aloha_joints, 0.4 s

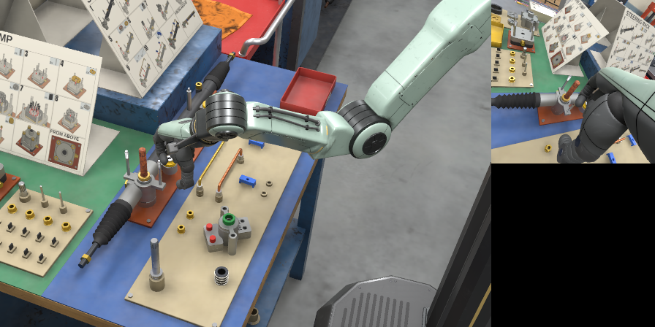R joints -41 34 85 -37 -103 71, 642 327 1092, 9 9 -99, 74 -67 1, 35, tips 20 17 140, 21 90 133, 8 52 90, -13 49 79. Torso joints 786. Camera 276 1249 2034, 16 -72 -68, -96 -26 5
[-0.710, 0.590, 1.487, -0.654, -1.798, 1.244, 0.31, 0.020, 0.017, 0.140, 0.021, 0.090, 0.133, 0.008, 0.052, 0.090, -0.013, 0.049, 0.079, 0.786]

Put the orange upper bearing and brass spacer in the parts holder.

[-0.599, 0.681, 1.370, -0.655, -1.768, 1.339, 0.21, 0.022, 0.026, 0.129, 0.022, 0.086, 0.130, 0.008, 0.052, 0.090, -0.013, 0.048, 0.079, 0.786]
